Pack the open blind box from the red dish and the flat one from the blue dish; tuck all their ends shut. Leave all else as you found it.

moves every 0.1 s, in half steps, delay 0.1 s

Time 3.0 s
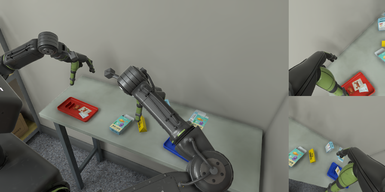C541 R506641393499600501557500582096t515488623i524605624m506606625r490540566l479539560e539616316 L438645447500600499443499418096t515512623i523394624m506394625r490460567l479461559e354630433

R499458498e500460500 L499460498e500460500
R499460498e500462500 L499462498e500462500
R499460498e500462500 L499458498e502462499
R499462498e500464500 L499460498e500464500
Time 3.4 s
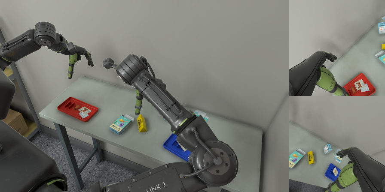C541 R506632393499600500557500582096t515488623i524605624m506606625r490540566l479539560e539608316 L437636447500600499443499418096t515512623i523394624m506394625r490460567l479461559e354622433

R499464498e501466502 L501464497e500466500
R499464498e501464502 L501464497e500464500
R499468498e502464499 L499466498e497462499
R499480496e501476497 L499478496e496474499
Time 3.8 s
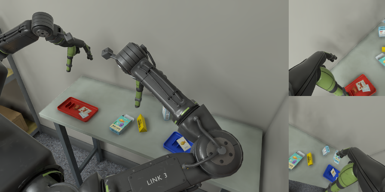C541 R506624393499600501557500582096t515488623i524605624m506606625r490540566l479539560e539599316 L438628447500600499443499418096t515512623i523394624m506394625r490460567l479461559e354613433

R499490496
hold
R499496498
hold
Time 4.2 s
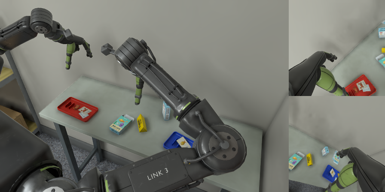C541 R506622393499600500557500582096t515488623i524605624m506606625r490540566l479539560e539596316 L438626447500600499443499418096t515512623i523394624m506394625r490460567l479461559e354610432

hold
R493514492t500508501i500489501m500492500 L501512485t500492501i501511501m500508500
R484530486501496497500t500512501i500485501m500488500 L502528470500504500500t500488501i501515501m500512500
R481536483501484496500t500513501i500487500m500488500 L503544456500518500500t500487501i500513500m500512500
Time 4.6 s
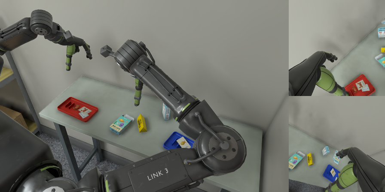C541 R504625392500600501556499583087t515495624i524595626m506599625r490540566l479539560e540598315 L438629444500600499442499419087t515505624i524405626m506401625r490460567l479461559e353611432

R482530485502470493500t500510500i500496500m500489500 L504554447500532500500t500488500i500511500m500512500
R483528487501466491500i500497500m500495500 L503558444502536499500t500494500i500505500m500511500
R484528486501466491500t500501500i500499500m501500500 L503558444502536499500t500494500i500505500m500505500
R484530486501464491500t500507500i500494500m500498500r500500499l500500499 L506558445500538500500t500498500i500501500m501500500
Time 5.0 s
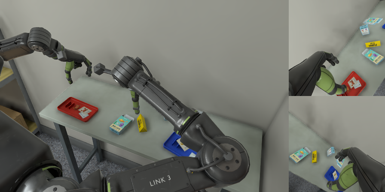C541 R501631390505600502538496592071t515504624i524590625m506590625r490540566l479539560e541601312 L439640434500600500425500433066t515495624i524414625m506413625r490460567l479461559e349616431

R484530486503464490500t500501500i500499500m500499500 L506558445500538500500t500489500i500505500m500503500r500499498l500499499
R484530486503466490500t500508500i500497500m500496500 L505558443500538500500t500497500i500501500m500502500r500499500l500499500
R483530487501466491500t500498500i500502500m500499500 L504554445500534500500t500490500i500505500m500506500r500500499l500500499
R483530487501466491500e504510477 L504542458500524500500t500503500i500498500m500501500r500500501l500500501
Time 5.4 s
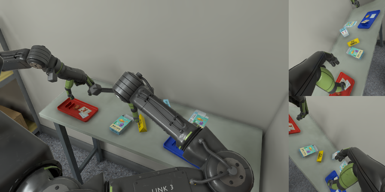C541 R498638387512599506512493599064t515509624i524586625m506588625r490540566l479539559e543607307 L440653422500600500410500457057t515488624i524417625m506415625r490460566l479461559e345622429

R484530486501466491500r500500501l500500501e506514475 L502528471500512500500
R484528486503464490500e503520478 L501514485m500498500
R484530486503466490500e503516478 Li500499500
R484530486501466491500e501514480 L499498498
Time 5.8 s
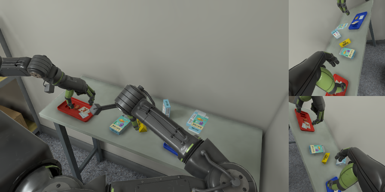C541 R495645385517598511484492598068t515506624i524588625m506588625r490540566l479539560e543610302 L440659417500600500406500465059t515490624i524416625m506416625r490460567l479461560e344625428

R484530486501466491500
R484530486501464491500
R484530485501464491500
R484530485502466489500
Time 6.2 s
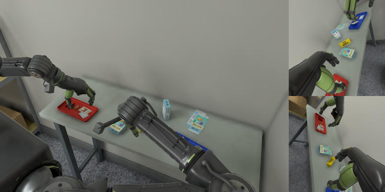C541 R492652383521596517458493591068t515506624i524588625m506588625r490540567l479539560e544613298 L440659417500600500406500465060t515491624i524416625m506416625r490460567l479461560e344625428

R484530486502466489500
R484530486501466491500
R484530486501468491500
R487526488500478494500
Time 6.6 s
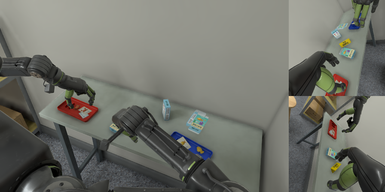C541 R488659380523594524436497577068t515506624i524588625m506588625r490540567l479539560e544616295 L440659417500600500406500465060t515491624i524416625m506416625r490460567l479461560e344625428

R488522490499488498500
hold
R497502497
hold
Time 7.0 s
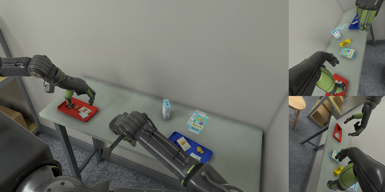C541 R486663379523594526430498571068t515506624i524588625m506588625r490540567l479539560e544618294 L440659417500600500406500465060t515491624i524416625m506416625r490460567l479461560e344625428

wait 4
R499496498 L499496496
hold
hold
hold
B504502504
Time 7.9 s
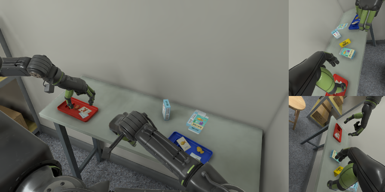C541 R486663379523594525430498571068t515506624i524588625m506588625r490540567l479539560e544618294 L440658417500600500406500465060t515491624i524416625m506416625r490460567l479461560e344625428

B514509515
B527518529
B537525540
B541528544
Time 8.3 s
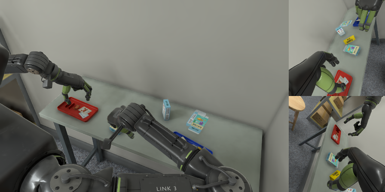C541 R483663391521594528426497567068t515506624i524588625m506588625r490540567l479539560e545618307 L434658426500600501409501459060t515491624i524416625m506416625r490460567l479461560e339625432

B538526540
L498496494 B529519531
B515510516
hold
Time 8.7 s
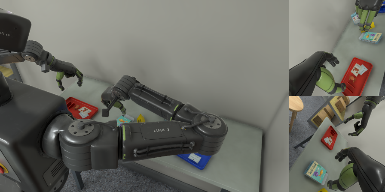C541 R473664420518594528419499558068t515506624i524588625m506588625r490540567l479539560e545618342 L421659449500600499414500449060t515491624i524416625m506416625r490460567l479461560e326625441

hold
hold
hold
hold
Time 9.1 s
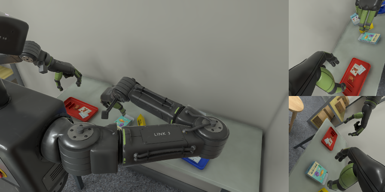C541 R474663416518594529419498558068t515506624i524588625m506588625r490540567l479539560e545618343 L422658446500600501414501450060t515491624i524416625m506416625r490460567l479461560e325625442

hold
hold
hold
hold
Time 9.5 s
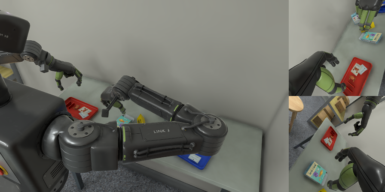C541 R474663418518594529419498558068t515506624i524588625m506588625r490540567l479539560e545618344 L421659447500600500414500449060t515491624i524416625m506416625r490460567l479461560e325625442

R499502498
R503520501
R503542501
R505568502
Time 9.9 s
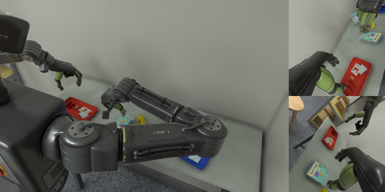C541 R474667418518594529419498558068t515506624i524588625m506588625r490540567l479539560e544619344 L421658447500600500414500449060t515491624i524416625m506416625r490460567l479461560e325625442

R507586502
R504574499
R501546497
R500520500
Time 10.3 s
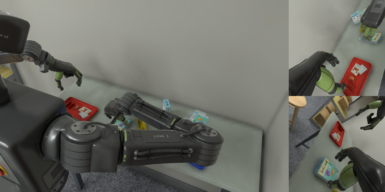C541 R475683419518594529419498558068t515506624i524588625m506588625r490540567l479539560e543627343 L422658447500600500414500449060t515491624i524416625m506416625r490460567l479461560e325625442

hold
hold
hold
R501506496499498498500
R500518494t500501500
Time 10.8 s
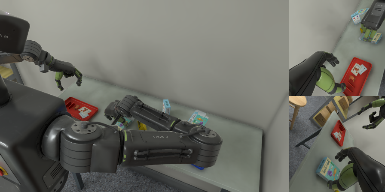C541 R475684419518594529419498558068t515506624i524588625m506588625r490540567l479539560e543629343 L422658447500600500414500449060t515491624i524416625m506416625r490460567l479461560e325625442

R498524494500498500500t500506500i500498500m500497500r500500499l500500499
R499524498t500503500i500497500
R499520498t500506500i500496500m500497500
R499514498t500499500i500499500m500499500
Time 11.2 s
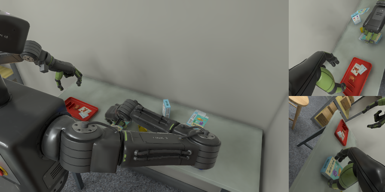C541 R475690418518594529418498557062t515509624i524586625m506586625r490540566l478539559e543631342 L422658447500600500414500449060t515491624i524416625m506416625r490460567l479461560e325625442

R499506498l501500501
hold
hold
Rt500505500i500495500m500495500
hold
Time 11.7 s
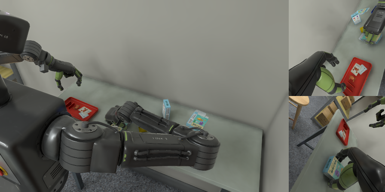C541 R475691418518594529418498557062t515509624i524585625m506585625r490540566l479539560e542632342 L422658447500600500414500449060t515491624i524416625m506416625r490460567l479461560e325625442

Ri500495500m500495500
Rt500499500i500495500m500495500
Rt500502500i500499500m500499500
Rt500510499i500497500m500497499r500501499l500500498
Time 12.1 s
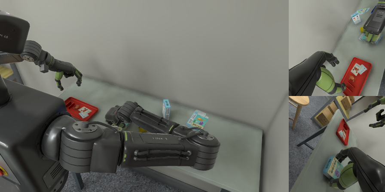C541 R475691418518594529418498557054t515511624i524580625m506580626r490540566l479539560e542632342 L422658447500600500414500449060t515491624i524416625m506416625r490460567l479461560e325625442

Rt501518498i500495499m500495498r500500497
Rt501519498i499493499m500492498l501500497
Rt501518498i499490499m500490498r500500497
Rr500500497l501500497
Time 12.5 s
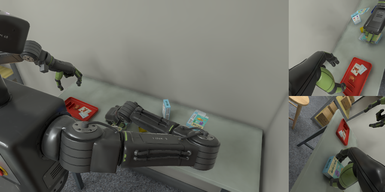C541 R475691418518594529418498557052t515514624i524580625m506580625r490540563l479539558e542632342 L422658447500600500414500449060t515491624i524416625m506416625r490460567l479461560e325625442

Rr500500497
Rr500500497l500500498
Rr500500497l500500498
R499496498 L501498497t500495500i500505500m500505500
R498480501502498499500r500501498l500501498 L508494497500502500500
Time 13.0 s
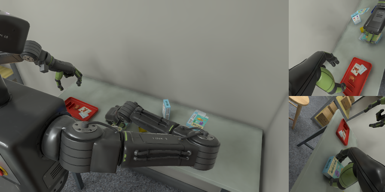C541 R475691418518594529418498557051t515513624i524580625m506580625r490540559l479539554e542632342 L422658447500600500414500449060t515491624i524416625m506416625r490460567l479461560e325625442

R495466504502496499500 L513490495500508500500t500495500i500505500m500505500
R494470502506484500500 L518500496497520499500t500496500r500500499
R496480501513472500500t502518497r499501499l500501499 L518516496496530499500t501484498i499508499m500508498r500500497l500500498
R498486501517466500500e508472487 L516526496496534499500t500496500i500503500m500503500r500500499l500501500
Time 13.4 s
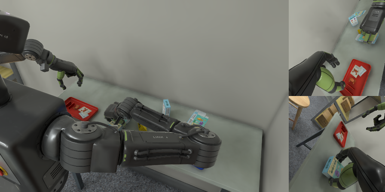C541 R474686419517593532415497552051t515513625i524580625m506580625r491541558l479540552e543630342 L424658447500600499410500456049t515485624i524421625m506421625r490460566l479461560e327625443

R498488501517464500500 L516526496496536499500t500503500i500499500m500499500r500500501
R498486501516466498500r500501499l500501499 L513528495494536500500t499508501l500500501
R496488501515466499500 L513528495496536499500i500498500
R494488502515464499500 L512528498495536498500
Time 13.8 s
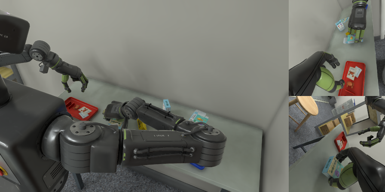C541 R474683420507588547404493528051t516513624i524580625m506580625r490541557l478541551e545624340 L428664446499600495402499482045t515483624i524423625m506423625r490460566l479461559e329628444

R495488504517464500500 L512528498496536499500
R495490504517466500500 L511528496496536499500
R495488504516466498500 L511528496496536499500
R495490504515464499500 L509528497496536499500
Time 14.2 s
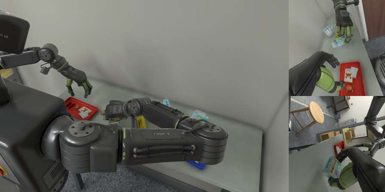C541 R472681421494582557400491501051t516513624i524580625m506580625r490542556l478542551e545622340 L431671445498600491400499509047t515484625i524422625m506422625r490460566l478461560e333632445

R493490505517464500500 L509528497496536499500
R493490505517464500500 L508528499496536499500
R494490506516464498500 L508528497496536499500
R494492506516464498500 L508528497496536499500
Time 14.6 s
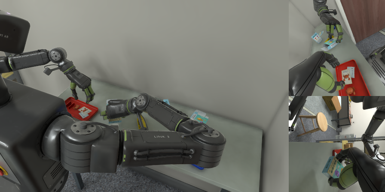C541 R471679423478574563404493474051t516513624i524580625m506580625r490542556l478542551e544626341 L433677445496599488407501536047t515484625i524422625m506422625r490460566l478461560e340636446

R494492506515468499500 L506528498496534499500
R493494505511476500500 L504526499496522501500
R496496501508484499500t500518497r500501500 L499522498498512501500
L499512496
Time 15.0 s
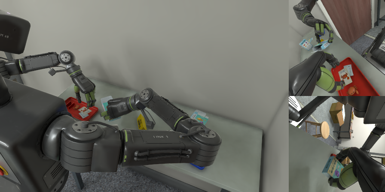C541 R469677425463568563412498452051t516513624i524580625m506580625r490542556l478542551e543630344 L434684445493599486418503557047t515484625i524422625m506422625r490460566l478461560e347640447

R497498499
R497498499500500500500
hold
hold
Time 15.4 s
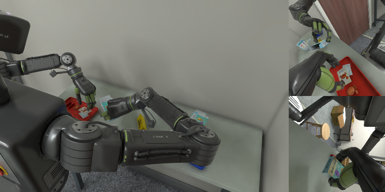C541 R469677425461567564414499449051t515513624i524580625m506580625r490543556l478542551e542630345 L434686445493599486419503559047t515484625i524422625m506422625r490460566l478461560e348641447

hold
L498508505
L497520510
L498524505501500502500e504502501
L497522499
